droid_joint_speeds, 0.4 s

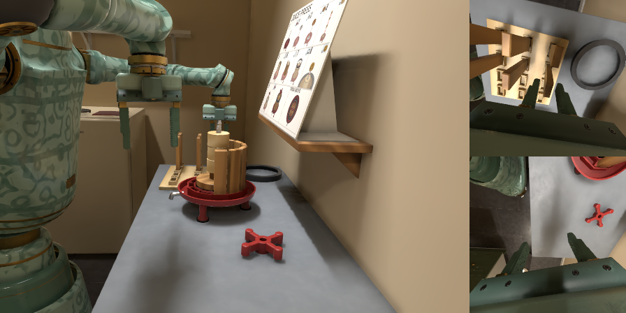R joints 124 53 -98 131 -117 116 -70, 394 -227 230, 4 -12 -99, 95 30 0, 76. L joints 97 48 -87 93 121 -109 -14, 549 274 132, 1 0 -100, 100 -6 1, 32. Torso joints 244. Base. Camera 485 -851 362, 10 96 -24, 99 -10 4

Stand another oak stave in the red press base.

[0.00, 0.00, 0.00, 0.00, 0.00, 0.00, 0.00, 0.31, 0.00, -0.01, 0.00, -0.01, 0.00, 0.00, 0.00, 0.99, 0.000, 0.000, 0.000, 0.000]
